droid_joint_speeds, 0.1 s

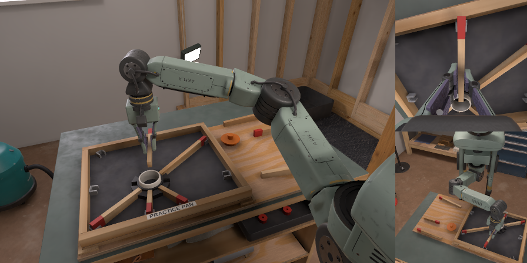R joints 26 109 -81 77 -73 103 -99, 772 150 85, 0 0 -100, -44 -90 0, 11. Torso joints 578. Base. Camera 157 365 545, 71 -45 -55, -55 -83 -3

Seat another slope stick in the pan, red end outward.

[0.01, -0.04, -0.02, 0.04, -0.02, -0.04, 0.01, 1.00, 0.000, 0.000, 0.000, 0.00]
